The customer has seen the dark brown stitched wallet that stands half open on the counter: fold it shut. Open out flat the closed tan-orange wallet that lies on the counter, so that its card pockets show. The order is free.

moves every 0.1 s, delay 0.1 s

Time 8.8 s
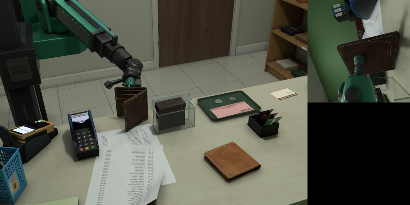C532 R474654507503506400498600506000e456643572

R500501490500482498500
R501501490500483499500
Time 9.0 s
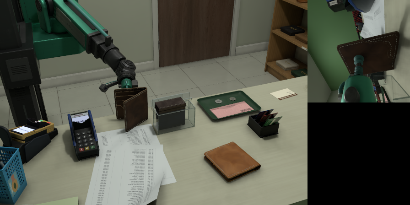C532 R473654505517506402499600506000e450643570

R501501491501484499500
R501501493501485499500
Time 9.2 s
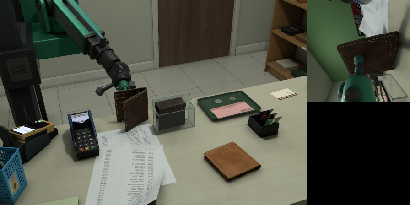C532 R474654503529506405499600506000e445643567

R502501493500487499500
R502500494500489499500
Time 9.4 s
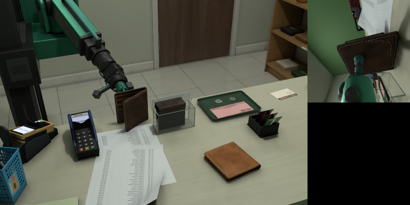C532 R474655501539506408499600506000e442643565

R502500495501490500500
R502500496500491500500
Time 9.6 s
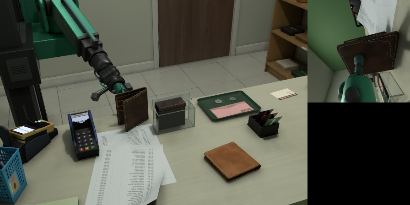C532 R474655500546506411498600506000e439643563

R502501495500491499500
R502501495501491499500
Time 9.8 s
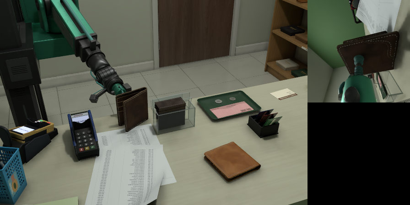C532 R475655499551505414498600505000e438644561

R502501496501491499500
R503501496501491499500
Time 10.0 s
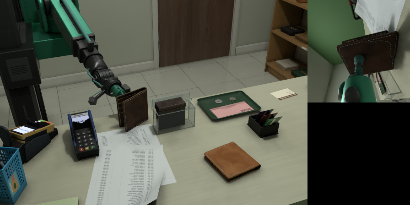C532 R475655498557505418499600506000e436644558

R503501495501491499500
R504501495500489499500
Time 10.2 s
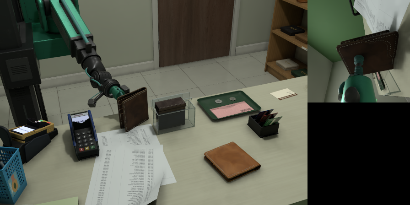C532 R475655497562505422499600506000e434644555

R505501494500486499500
R505501494501486499500
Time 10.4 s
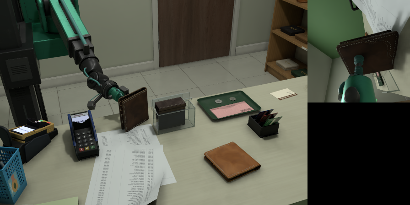C532 R476655496570505429499600505000e432644552

R505501494501488499500
R504501496501491500500
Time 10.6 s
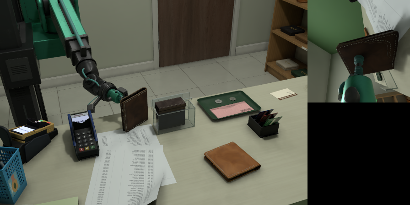C532 R477655495576505435498600506000e430645548

R503501498
hold
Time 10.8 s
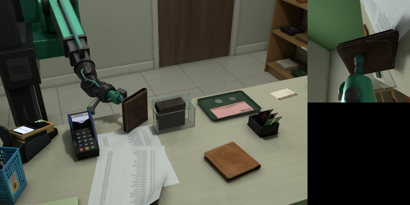C532 R477655494578506438498600506000e430644546

R501501500500500499500
hold
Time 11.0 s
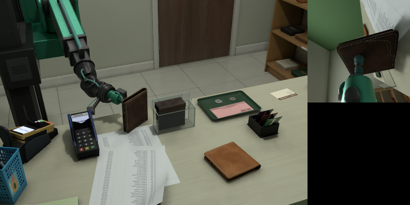C532 R477655494578505438498600506000e430645546

hold
R502497499
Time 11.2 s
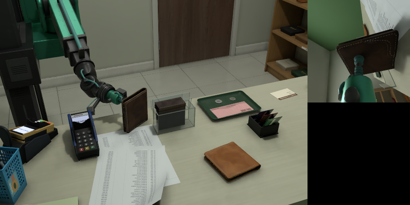C532 R477655494578505438498600506000e430645546

R501494500
R499494505499505499500
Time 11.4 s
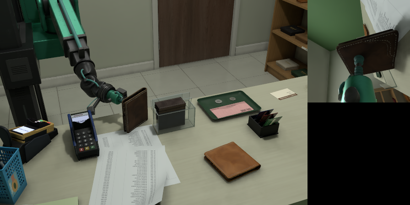C532 R477654494579505438498600506000e430644546

R496496509498510499500
R495498510499513500500
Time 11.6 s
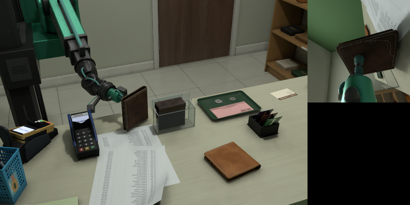C532 R477653496574504433500600505000e431643550

R495499507499514500500
R496499506500513500500
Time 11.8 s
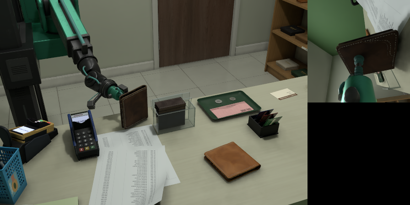C532 R475653498566503425500600504000e433643555

R497500505500511500500
R497500505500510500500
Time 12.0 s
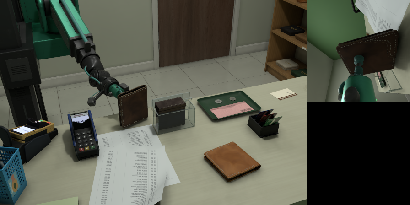C532 R475653499560503420500600504000e435643558

R498500505500509500500
R498500505500509500500
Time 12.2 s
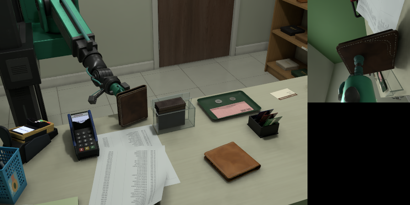C532 R474653500554504416501600505000e436643561

R498500505500510500500
R498500505500510500500
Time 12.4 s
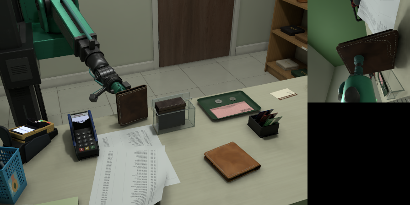C532 R474653501547504412501600505000e438643564

R498500505500510500500
R498500505500512500500
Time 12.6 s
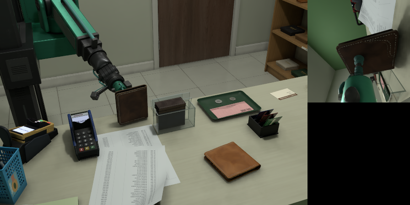C532 R474653502541503409501600504000e441643566

R498500507500515500500
R499500508500516500500
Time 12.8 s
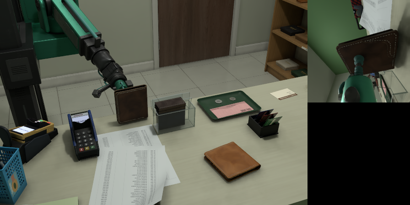C532 R473653504530503405502600504000e444643569

R499501509500517500500
R499501508500515500500
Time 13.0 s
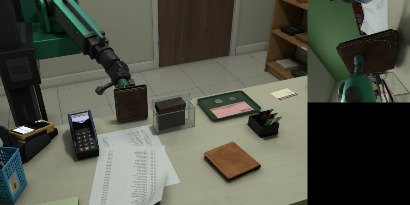C532 R473653506518503402502600504000e449643571

R500501507500513500500
R500501506500511500500
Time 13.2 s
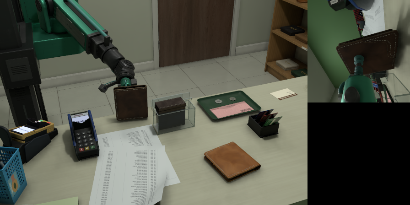C532 R473653508508503400503600504000e453643573

R500501504501507500500
R500503501
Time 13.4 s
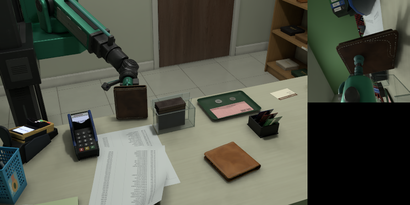C532 R473654509502504400503600504000e456643574

R500505499500499500500
R500504499
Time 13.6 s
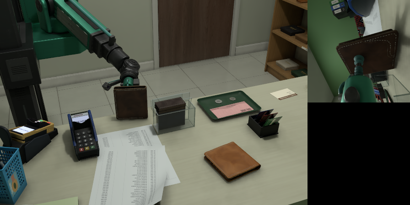C532 R473655508503504400503600504000e456644574

R500501499500499500500
hold
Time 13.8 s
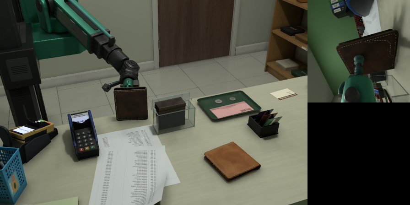C532 R473655508503504400503600504000e455645574

hold
R500500500500500500530
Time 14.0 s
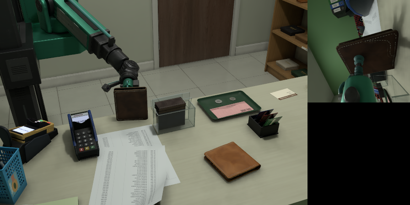C532 R473655508503504400503600504000e455645573

hold
hold
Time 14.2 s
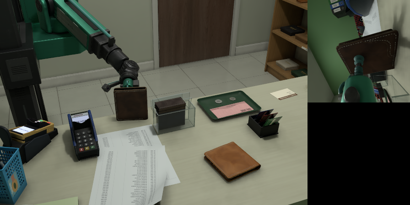C532 R473655508503504400503600504000e455645573

hold
hold
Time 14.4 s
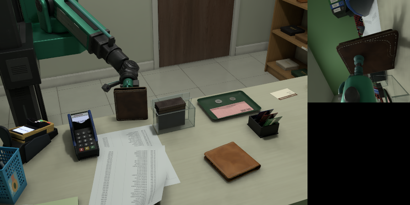C532 R473655508503504400503600504040e455645573

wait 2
R500500503
R500500507
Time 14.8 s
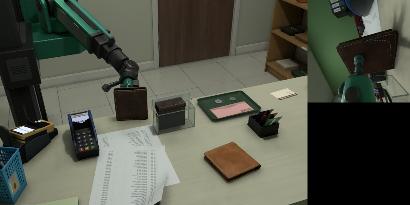C532 R473655508503504400503600504040e455645574

R502497509500496500500
R504493509500492500500
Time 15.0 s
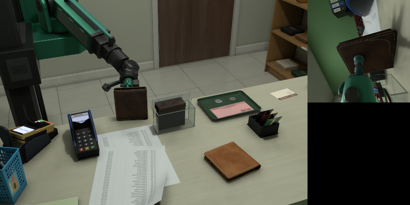C532 R473655510504504400503600504040e454644576

R508489510500487501500
R512486511500483501500
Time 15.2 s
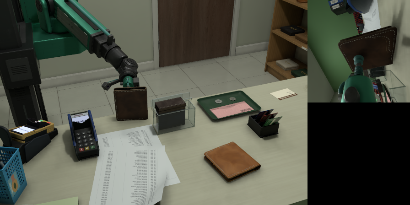C532 R475653512512504401502600505040e452642577

R515484511501481501500
R518484509502481502500
